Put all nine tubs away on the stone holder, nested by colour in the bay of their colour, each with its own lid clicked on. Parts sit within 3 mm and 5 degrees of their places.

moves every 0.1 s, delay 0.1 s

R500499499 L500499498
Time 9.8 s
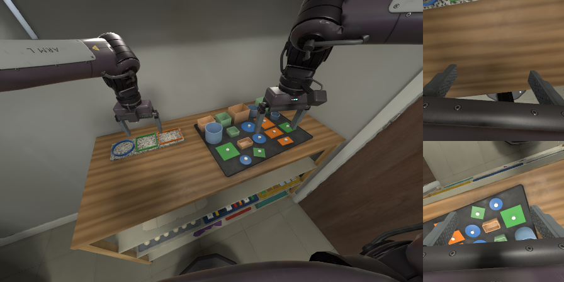C546 R549575334500600500401500484110e595499273 L433596353500600500599500516110e413514280 E491545

B500499503
B501497511
R499500498 L499500499 B502494521
B503491532
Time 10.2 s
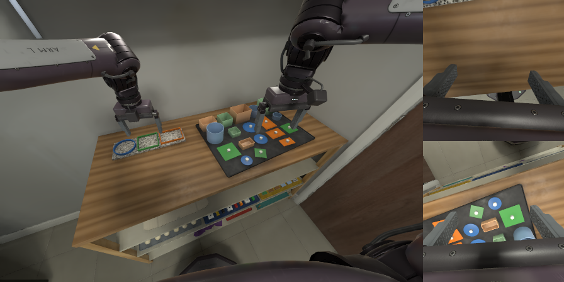C546 R549574334500600500401500484110e595500274 L433596353500600500599500516110e413514280 E491545

B504489542
R500499499 B505486551
B505484559
B506482566
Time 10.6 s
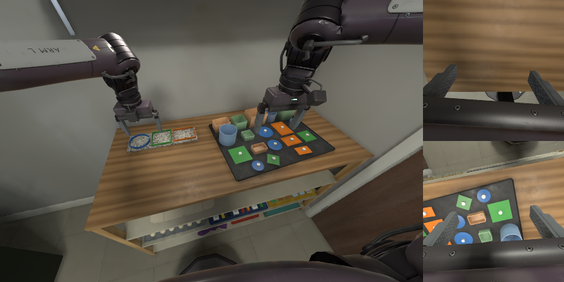C546 R549575334500600500401500484110e595500271 L433596353500600500599500516110e414514282 E491545

B507481571
B508480574
B508479577
B508479579
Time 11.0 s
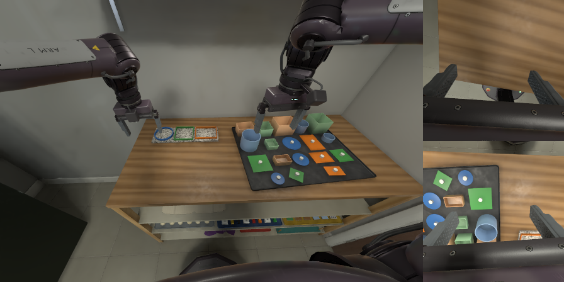C546 R549575334500600500401500484110e594499274 L433596353500600500599500516110e413514280 E491545

B507479578
B507480576
B507481573
B507482568
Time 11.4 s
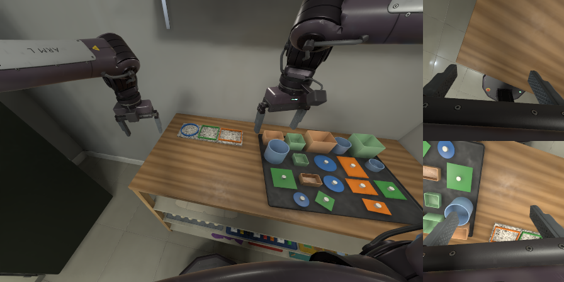C546 R549574334500600500401500484110e594499273 L433596353500600500599500516110e413514280 E491545

B506483562
B505485554
B504487546
B503490537
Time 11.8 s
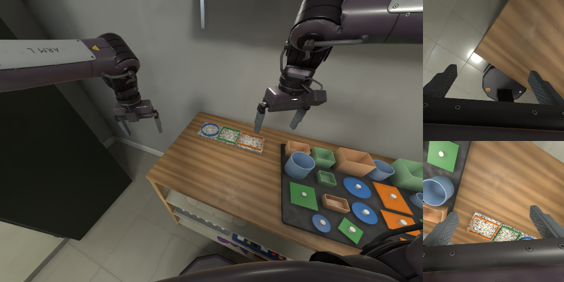C546 R549575334500600500401500484110e594499273 L433596353500600500599500516110e413514280 E491545

B503493527
B502496516
hold
hold
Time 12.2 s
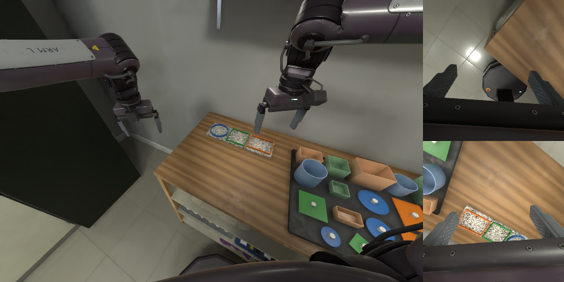C546 R549575334500600500401500484110e595499273 L433596353500600500599500516110e413514280 E491545

hold
hold
hold
hold
E497500
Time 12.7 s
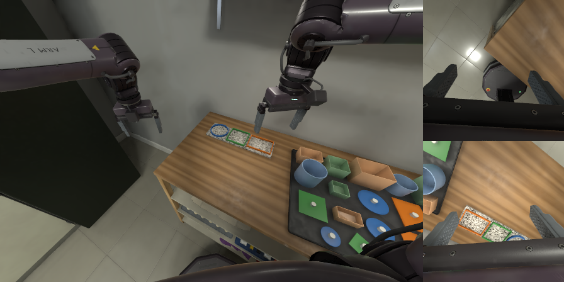C546 R549574334500600500401500484110e595499273 L433596353500600500599500516110e413514280 E491545

E478499
E448498
E417496
E398496
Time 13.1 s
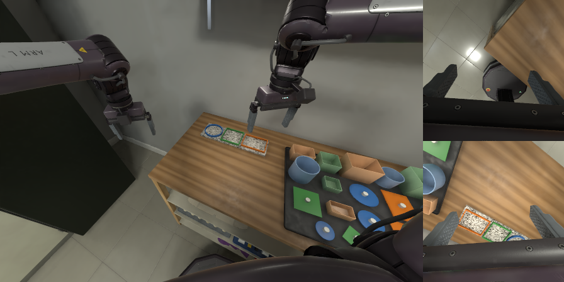C545 R535575339500600500404500472110e588500285 L418596344500600500596500528110e408514269 E484545

E398496
E420497
hold
hold
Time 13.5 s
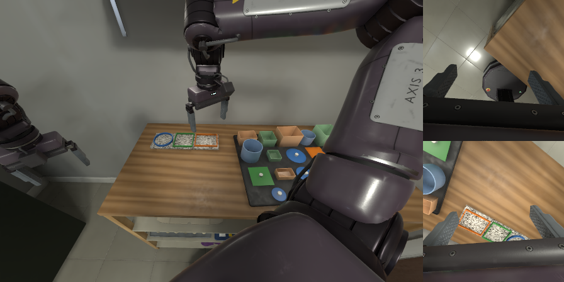C545 R489575344500600500423500436110e559500315 L380596302500600500577500564110e400515229 E461544

hold
hold
hold
hold
hold
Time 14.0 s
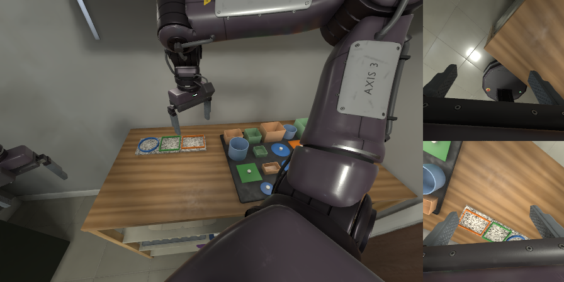C544 R484575344500600500426500433110e555500318 L376596297500600500574500567110e400515225 E458544

R501501498 L501501498
R501506498e496507501 L501506498e501509504
R500514499e496516501 L500515499e501518504
R500521499e496521501 L500522499e501523504
R500525499e497522502 L500524499e500524503
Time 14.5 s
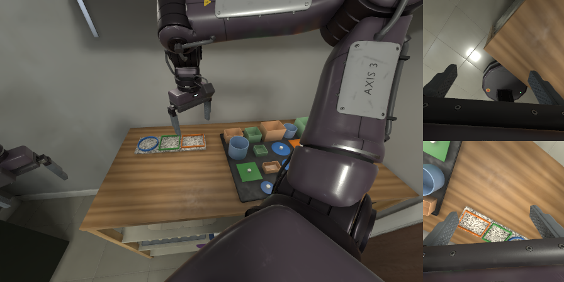C544 R484575344500600500426500433110e555500318 L376597297500600500574500567110e399515225 E458544

R500524499e497522502 L501523498e499524503
R501519498e497520501 L501519498e500522503
R501512498e496517499 L501513498e503518504
hold
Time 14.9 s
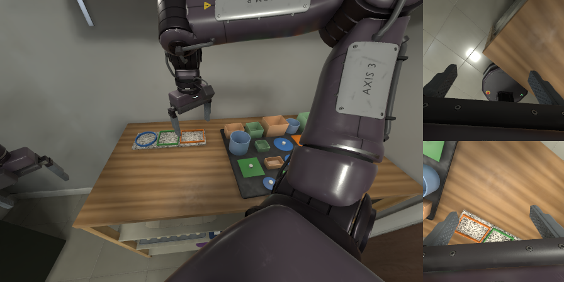C544 R484577344500600500426500433110e556500318 L377598297500600500574500567110e399515225 E458544

hold
hold
hold
hold
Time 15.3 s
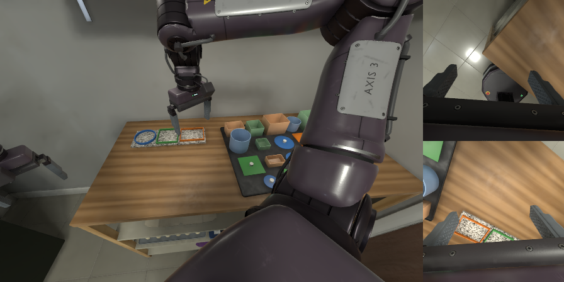C544 R484575344500600500426500433110e555500318 L377596297500600500574500567110e400515225 E458544

R508494499500497500460e502495493
R518489498500492500460e510491485
R533495497500484500460e522493481
R547506498500478500500e533500481
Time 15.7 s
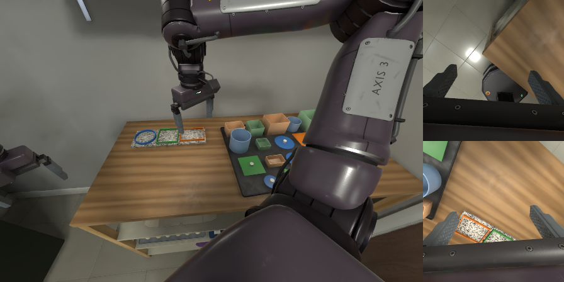C544 R489572344500600500432500427104e562498312 L377597297500600500574500567110e400515225 E458544

R555513498500475500460e539506481 L501499499
R557516498500474500460e538507477
R558517498500473499466e536509476
R558517498501473499500e530505470
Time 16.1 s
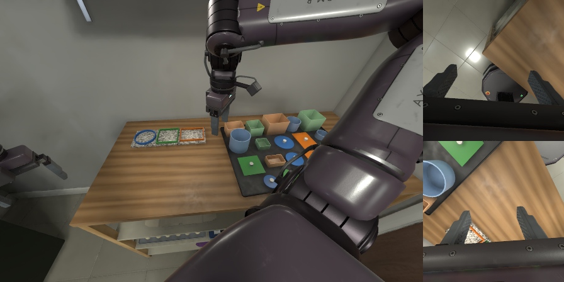C544 R513578343499600499465499406070e580502302 L376596297500600500574500567110e399515225 E458544

R557517498501474499500e525503467
R558517497501474499500e523507470
R558518498500473499500e522511473
R558518499500473499500
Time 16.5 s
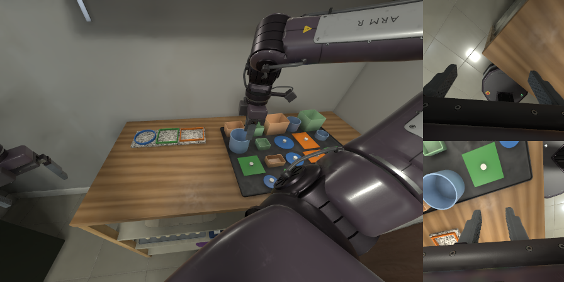C544 R534586343499600500499500400036e590504291 L376597297500600500574500567110e399515226 E458544

R558518499501474499500
R558518498501474499500e512508477
R558519498501474499500e510508482
R558519498501474499500e508508485
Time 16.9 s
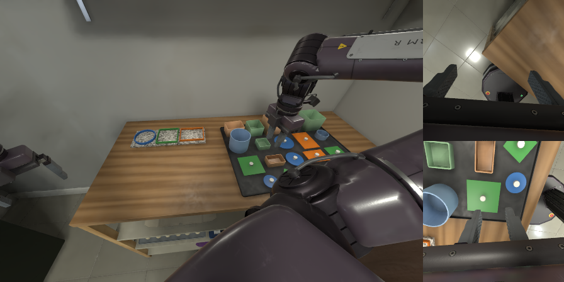C544 R559594343499600500539500408036e596508278 L376596297500600500574500567110e399515226 E458544

R558519498501474499500e507509488
R558519498501473499500e505507492
R558519498501473498500e506509496
R557520498501474498500e505508500
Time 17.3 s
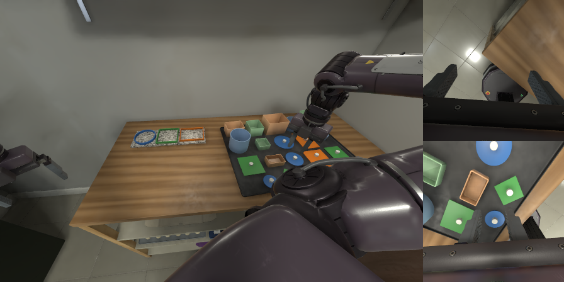C544 R584604343499600500572501431036e600512272 L376597297500600500574500567110e399515226 E458544

R556521498500474499500
R556521498500474499500
R555521499501474499500
R555521499501474499500
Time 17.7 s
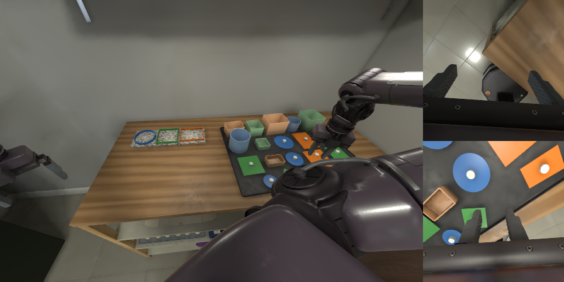C544 R611615342499600500595500468036e601514275 L376596297500600500574500567110e399515226 E458544

R550520498500477499500
R542519498500481499500
R529515499501486500500
R518510499501491500500
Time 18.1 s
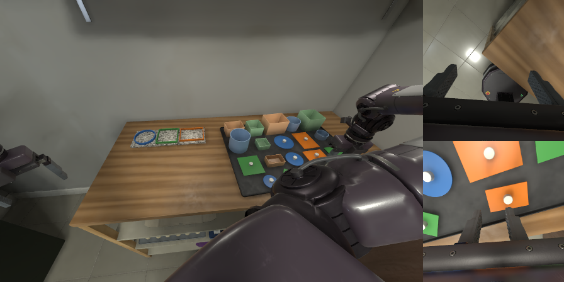C544 R631624342500600499600500500036e601517282 L376596297500600500574500567110e399515226 E458544

R508504498
R502500498500499499500
hold
hold
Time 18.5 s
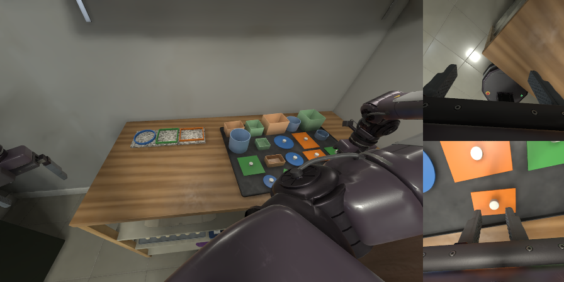C544 R634626342500600500600500506036e601517283 L376596297500600500574500567110e399515226 E458544

hold
hold
hold
R499499498
hold
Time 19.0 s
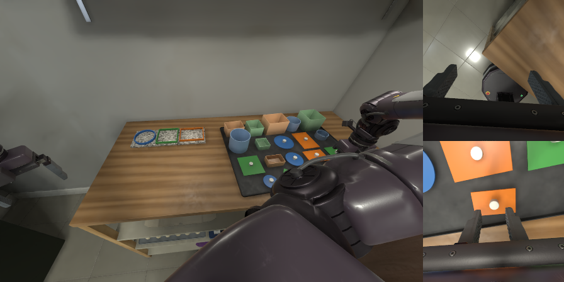C544 R634626342500600500600500506036e601517283 L376596297500600500574500567110e399515226 E458544

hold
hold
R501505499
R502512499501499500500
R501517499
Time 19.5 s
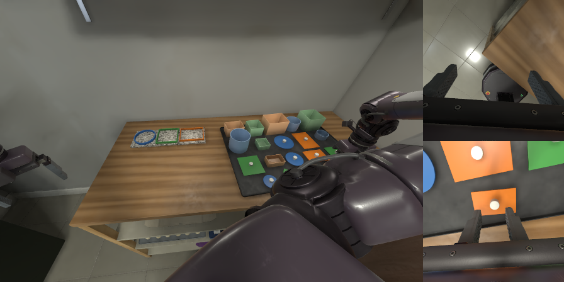C544 R634628342500600500600500506036e602519284 L376597297500600500574500567110e399515226 E458544

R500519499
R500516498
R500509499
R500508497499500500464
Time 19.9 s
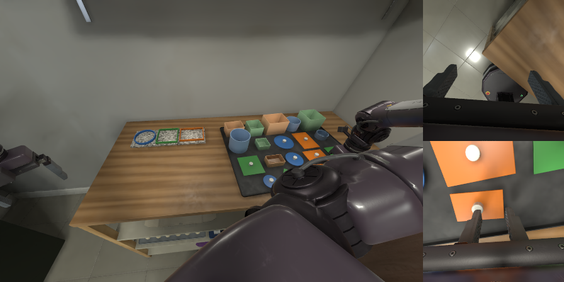C544 R635634342500600501600500507036e603521285 L376596297500600500574500567110e399515226 E458544

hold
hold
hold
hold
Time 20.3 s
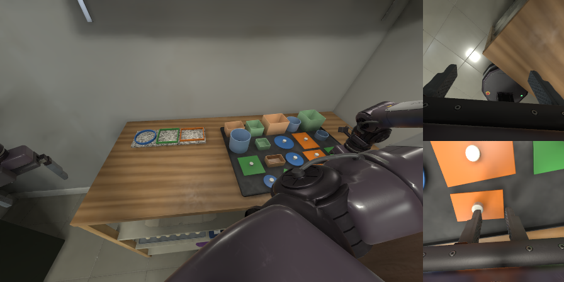C544 R635634343499600501600501507035e604522286 L376597298500600500574500567110e400515226 E458544

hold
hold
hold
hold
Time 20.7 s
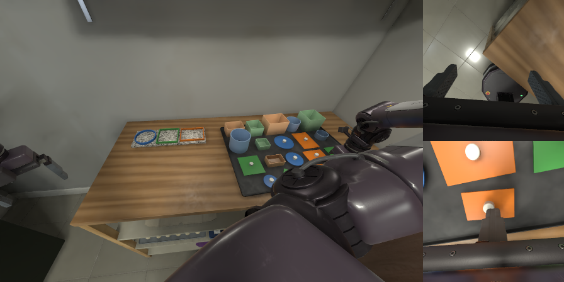C544 R635634343500600501600500506000e604522286 L376597298500600500574500567110e400515227 E458544

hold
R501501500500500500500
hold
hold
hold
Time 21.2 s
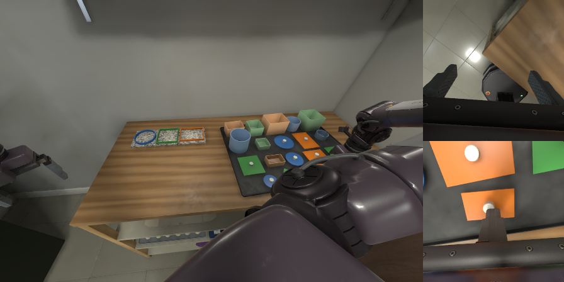C544 R635633342499600501600501506000e603521285 L376596297500600500574500567110e399515226 E458544

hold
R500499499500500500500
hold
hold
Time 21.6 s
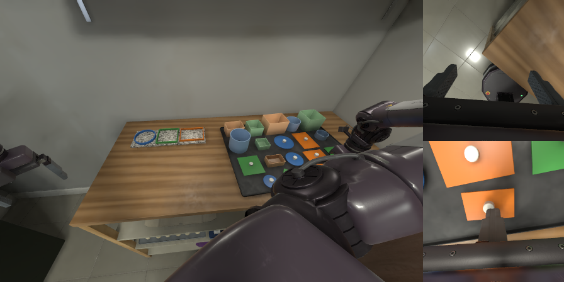C544 R635633342499600501600500506000e603521285 L376596297500600500574500567110e399515226 E458544

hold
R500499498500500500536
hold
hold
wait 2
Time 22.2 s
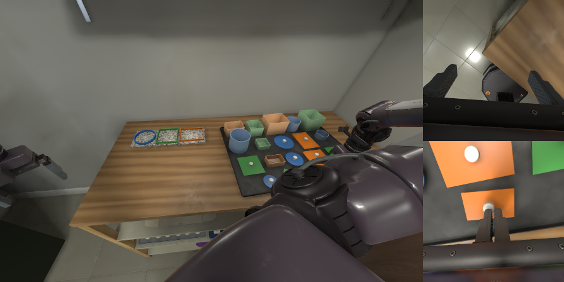C544 R635633342499600501600501506017e603521285 L376596297500600500574500567110e399515226 E458544

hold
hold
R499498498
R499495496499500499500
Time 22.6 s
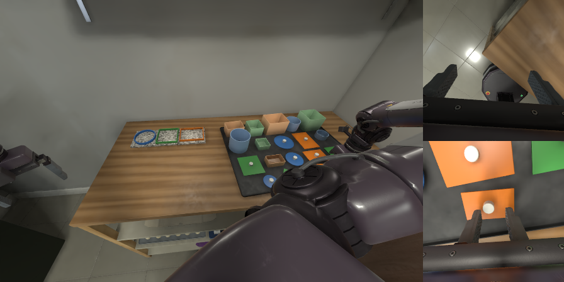C544 R635633342499600501600501506036e603521285 L376596297500600500574500567110e399515226 E458544

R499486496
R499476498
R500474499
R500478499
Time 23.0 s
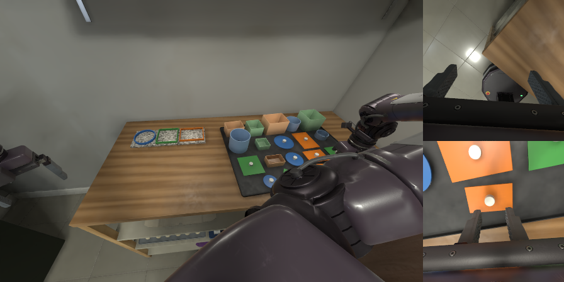C544 R635625342500600500600500506036e601516283 L376596297500600500574500567110e399515226 E458544

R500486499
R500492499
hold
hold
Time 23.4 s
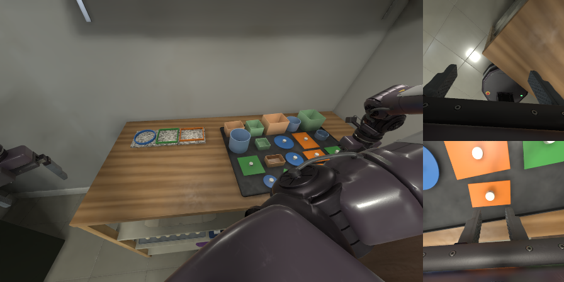C544 R635621342500600500600500506036e600514283 L376596297500600500574500567110e399515226 E458544

R500499498
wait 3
R498503503
R496506506
R496509506
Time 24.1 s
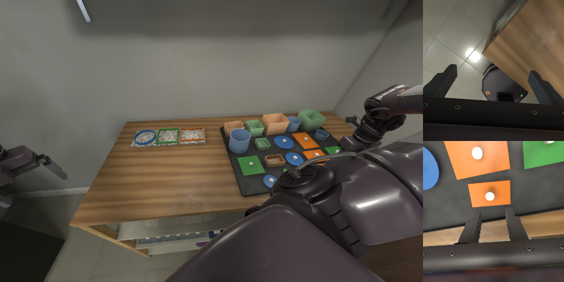C544 R634622343500600500600500506036e600515284 L376596297500600500574500567110e399515226 E458544

R497509504501500500500
R498506501
hold
hold
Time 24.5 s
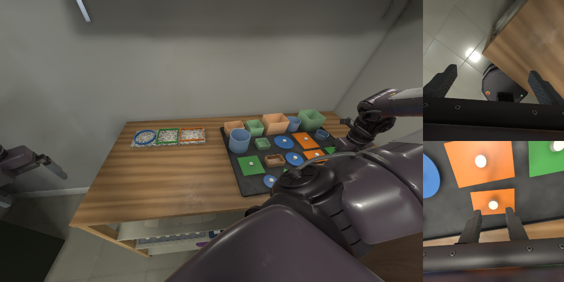C544 R633625344500600500600500506036e601517285 L376597297500600500574500567110e399515225 E458544

hold
R500506499
R500513499
R500518499
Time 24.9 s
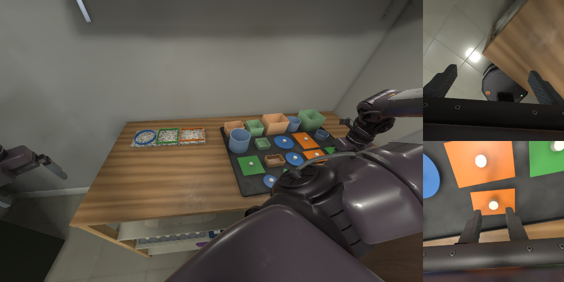C544 R633627345500600500600500506036e602518286 L376596297500600500574500567110e399515226 E458544

R500520498
R500516498
R500509499500500500500
R500503499
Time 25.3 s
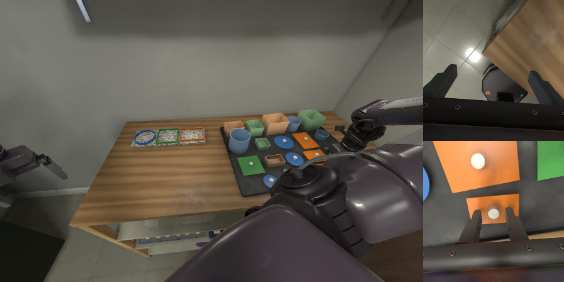C544 R633635344500600500600500506036e603521287 L376596297500600500574500567110e399515226 E458544

hold
hold
R500499498500500500464
hold
R500500499
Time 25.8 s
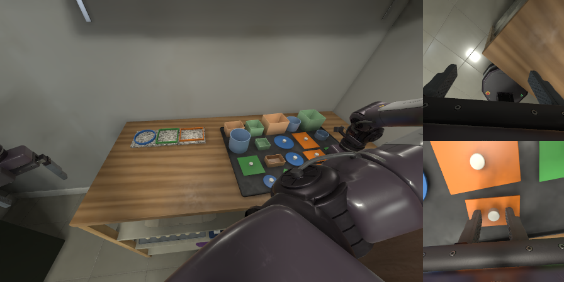C544 R633636344500600500600500506036e603522288 L376596297500600500574500567110e399515226 E458544

hold
hold
hold
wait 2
R499488499
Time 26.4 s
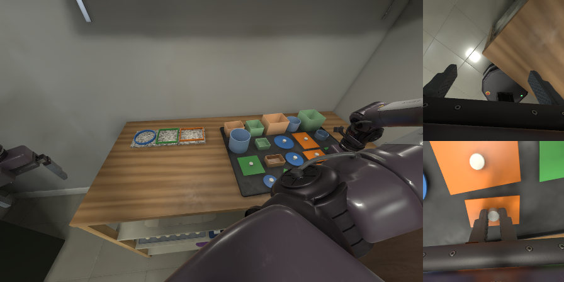C544 R633636344500600500600500506016e603522288 L376596297500600500574500567110e399515226 E458544

R495477499e497491493
R482471501500499500500
R466470504500498500500
R454474506500497500500
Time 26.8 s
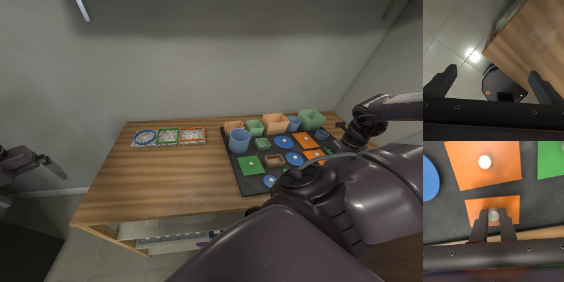C544 R627626345500600500600500507016e600516283 L376596297500600500574500567110e399515226 E458544

R447480507500497501500
R444485507500498501500
R445487507500498500500
R444489507500497500500e500501506
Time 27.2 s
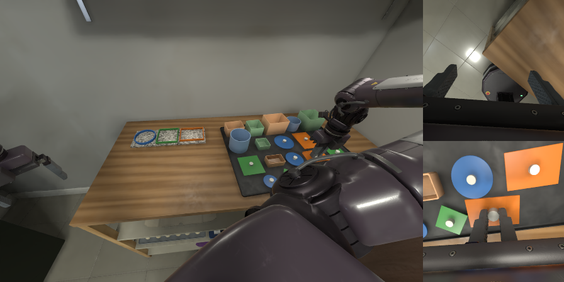C544 R604618349500600500599500511016e598512282 L376596297500600500574500567110e399515226 E458544

R445491507500497501500
R449495506500497501500
R457498505
R468502504500499500500
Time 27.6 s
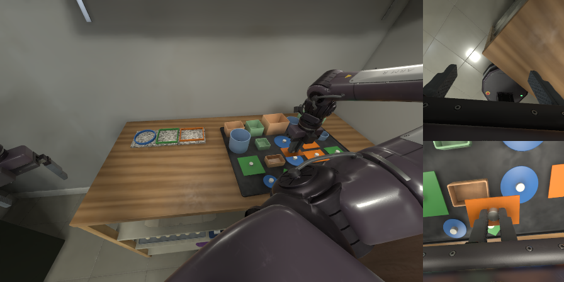C544 R584615352500600500599500515016e598513285 L376597297500600500574500567110e399515226 E458544

R480504502500499500500
R491503500500499501500
hold
hold
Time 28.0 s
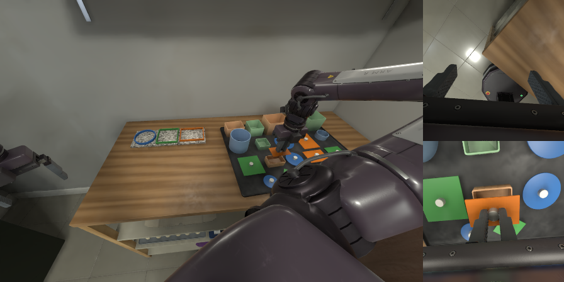C544 R574617353500600500599500517016e599515289 L376597297500600500574500567110e399515225 E458544

hold
R499506499
R499513498
R500519498
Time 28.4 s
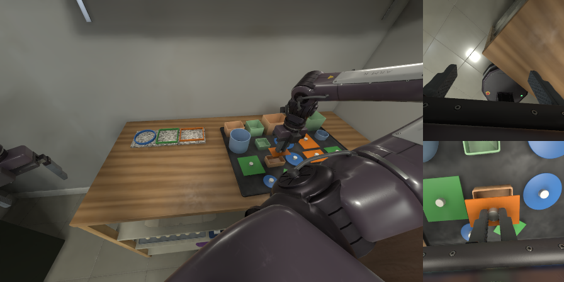C544 R574619353499600500599501517016e599516291 L376597297500600500574500567110e399515226 E458544

R500521498
R500517499501500499500
R500511499
R500507498
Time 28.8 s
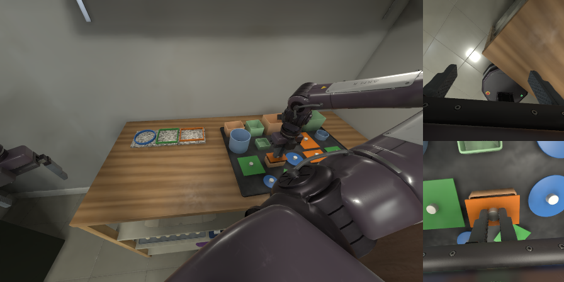C544 R574627353500600500599500517016e599518294 L376597297500600500574500567110e399515225 E458544

R500506498
R500506499
R500506499
R500507499
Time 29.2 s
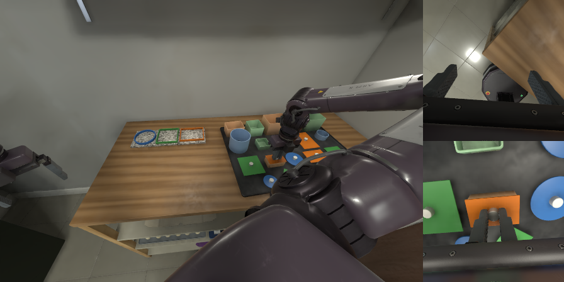C544 R574630353500600500599500517016e599519295 L376597297500600500574500567110e399515225 E458544

R500510499
hold
hold
hold
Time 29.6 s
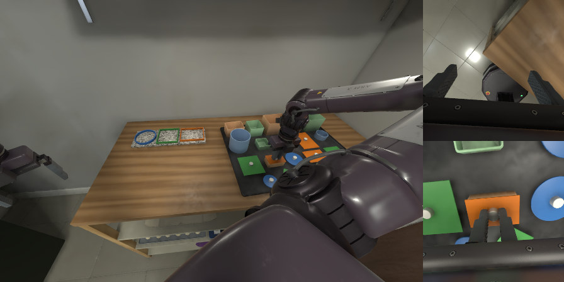C544 R574630354501600501599499517016e600520296 L376597298500600500574500567110e400515227 E458544

hold
R500498499
R499486500
R495468506
R489456512
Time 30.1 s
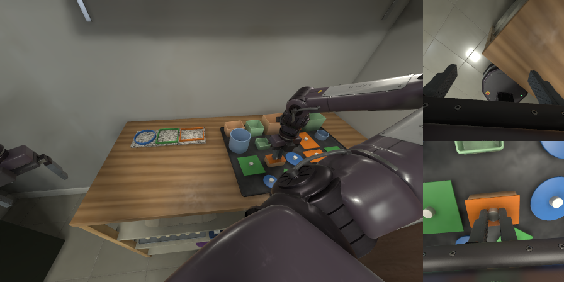C544 R573626354500600500599500517016e598517293 L376597297500600500574501567110e399515225 E458544

R483453520
R478456527500499500500
R475461531e480491527
R474466534e470482528
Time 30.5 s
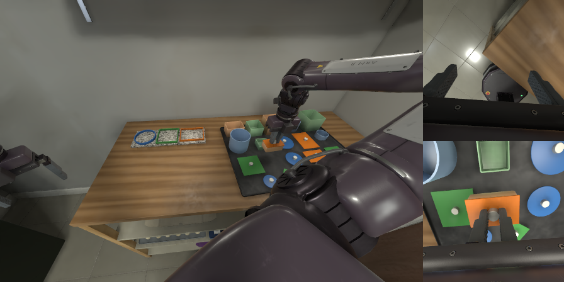C544 R565607365500600501598500518016e593514300 L376596297500600500574500567110e399515226 E458544

R470477537e465485533
R467489540501499501500e464495539
R466497542e461501541
R466500543501499500500e456504540
